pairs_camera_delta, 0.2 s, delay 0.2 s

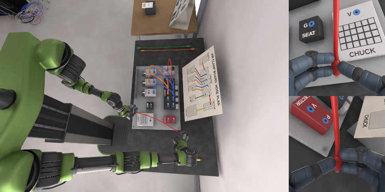R 260 268 1050, 20 -55 81, 66 -54 -53, 4, tips 0 -9 127, 12 12 131, -12 12 132. L -67 130 1151, 71 16 69, -22 98 0, 4, tips 0 9 128, 12 -12 131, -12 -12 132. Base. Camera 2014, -11 -33 -94

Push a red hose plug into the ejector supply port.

R: position x=-2 y=+1 z=-2 rotation rx=+2.8 ry=-1.5 rz=+2.6 grip=-4 thumb thumb_x=+0 thumb_y=+7 thumb_z=-4 index index_x=+0 index_y=-8 index_z=-5 middle middle_x=+0 middle_y=-9 middle_z=-6 | L: position x=+5 y=-3 z=-4 rotation rx=-0.8 ry=+2.3 rz=-1.0 grip=-4 thumb thumb_x=+0 thumb_y=-9 thumb_z=-5 index index_x=+0 index_y=+8 index_z=-4 middle middle_x=+0 middle_y=+10 middle_z=-6
